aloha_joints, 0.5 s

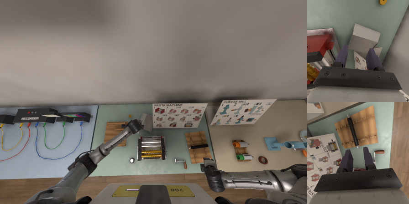R joints 18 68 -111 131 -15 -80 14, 89 -351 1105, 27 -27 -92, -96 -2 -28, 30. L joints 6 24 -51 102 11 -81 -49, 334 119 1042, 17 1 -99, 97 -19 16, 50. Torso joints 752. Base. Head 0 69. Camera 216 0 1875, 36 0 -93, 0 -100 0
[0.100, 0.411, -0.888, 1.774, 0.196, -1.420, -0.852, 0.53, 0.313, 1.190, -1.930, 2.278, -0.262, -1.399, 0.245, 0.32, 0.752, 0.000, 0.000, 0.000, 0.002, 1.200]

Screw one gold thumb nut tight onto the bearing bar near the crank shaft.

[0.169, 0.347, -0.594, 1.423, 0.358, -1.352, -0.602, 0.53, 0.313, 1.190, -1.930, 2.278, -0.262, -1.399, 0.245, 0.32, 0.752, 0.000, 0.000, 0.000, 0.005, 1.200]
